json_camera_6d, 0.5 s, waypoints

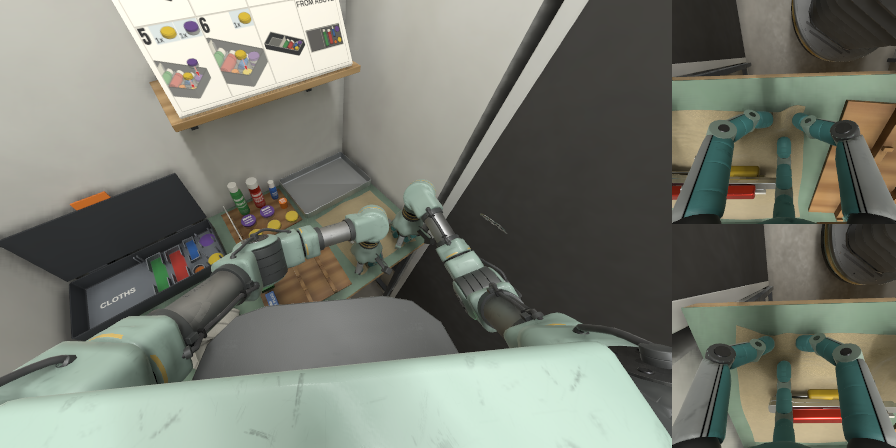R 231 56 835, 0 57 82, -100 5 -3, 29, tips 0 -21 146, 21 12 146, -19 11 146. L 91 133 781, 0 57 82, -45 73 -51, 27, tips 0 20 146, 20 -12 146, -19 -11 146. Base. Head -5 55. Camera 1532, 0 -57 -82
{"right": {"position": [0.231, 0.056, 0.835], "rotation": [0.062, 0.819, -0.571, -0.998, 0.052, -0.034], "gripper": 0.029, "thumb": [0.000, -0.021, 0.146], "index": [0.021, 0.012, 0.146], "middle": [-0.019, 0.011, 0.146]}, "left": {"position": [0.091, 0.133, 0.781], "rotation": [0.895, 0.363, -0.259, -0.446, 0.734, -0.513], "gripper": 0.027, "thumb": [0.000, 0.020, 0.146], "index": [0.020, -0.012, 0.146], "middle": [-0.019, -0.011, 0.146]}, "base": [0.000, 0.000, 0.000], "head": [-0.087, 0.959]}

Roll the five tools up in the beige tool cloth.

{"right": {"position": [0.223, 0.054, 0.839], "rotation": [0.062, 0.818, -0.572, -0.998, 0.051, -0.035], "gripper": 0.016, "thumb": [0.000, -0.014, 0.146], "index": [0.016, 0.009, 0.146], "middle": [-0.013, 0.008, 0.146]}, "left": {"position": [0.090, 0.127, 0.789], "rotation": [0.895, 0.364, -0.257, -0.446, 0.734, -0.513], "gripper": 0.012, "thumb": [0.000, 0.011, 0.146], "index": [0.013, -0.007, 0.147], "middle": [-0.013, -0.008, 0.146]}, "base": [0.000, 0.000, 0.000], "head": [-0.088, 0.958]}
